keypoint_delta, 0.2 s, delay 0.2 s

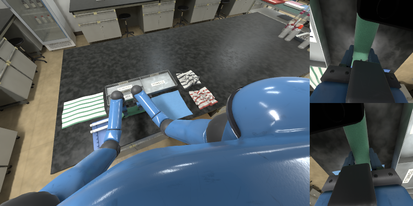R -123 775 427, 0 100 0, -35 0 94, 46. L -245 774 381, 0 100 0, 35 0 -94, 46. Base. Head -21 59. Camera 1625, 0 86 51, 100 0 0

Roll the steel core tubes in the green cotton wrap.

R492519521498500507501499498 L492519522498500505501500497 B500500500
